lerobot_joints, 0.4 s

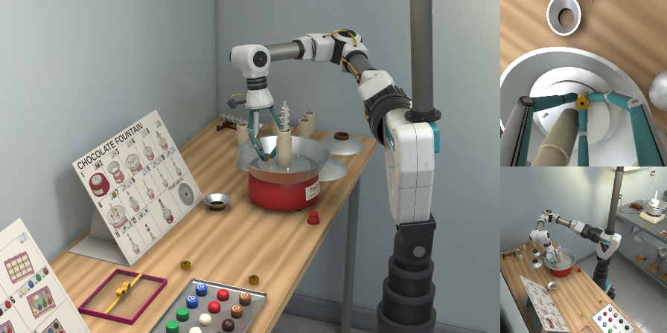R joints -29 102 41 113 -68 93 -39, 384 -326 128, -12 16 -98, -35 -93 -11, 20, tips 0 -18 199, 14 7 199, -15 7 199. Torso joints 272. Base. Camera 481 1831 1078, -2 -91 -42, -100 2 0
{"j1.pos": -29.2, "j2.pos": 101.8, "j3.pos": 41.5, "j4.pos": 112.7, "j5.pos": -67.5, "j6.pos": 93.0, "j7.pos": -39.2, "grip.pos": 12, "thumb_x.pos": 0.0, "thumb_y.pos": -17.6, "thumb_z.pos": 199.2, "index_x.pos": 13.9, "index_y.pos": 7.5, "index_z.pos": 198.7, "middle_x.pos": -14.6, "middle_y.pos": 7.5, "middle_z.pos": 198.9, "t1.pos": 271.8, "forward.pos": 0.0, "left.pos": 0.0, "turn_left.pos": 0.0}

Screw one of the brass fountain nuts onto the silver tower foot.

{"j1.pos": -35.8, "j2.pos": 111.4, "j3.pos": 45.6, "j4.pos": 111.6, "j5.pos": -68.4, "j6.pos": 96.2, "j7.pos": -87.2, "grip.pos": 14, "thumb_x.pos": 0.0, "thumb_y.pos": -19.6, "thumb_z.pos": 199.2, "index_x.pos": 15.9, "index_y.pos": 7.5, "index_z.pos": 198.8, "middle_x.pos": -15.6, "middle_y.pos": 8.5, "middle_z.pos": 198.9, "t1.pos": 271.7, "forward.pos": 0.0, "left.pos": -0.1, "turn_left.pos": 0.0}
